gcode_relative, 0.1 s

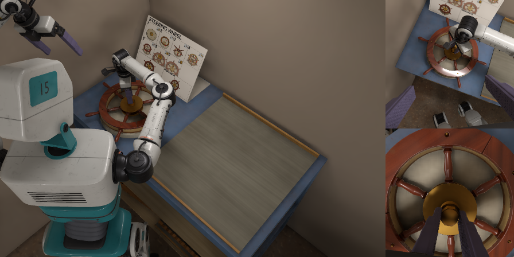R 578 -107 104, 0 0 -100, 99 13 0, 30. L 417 52 529, 27 -25 -93, -23 -95 19, 128. Base. Camera -511 -426 1311, 60 1 -80, 2 -100 0

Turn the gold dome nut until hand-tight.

T1 G91 G1 X1.0 Y-0.1 Z-0.2 A0.3 B0.0 C-11.4 S1.0
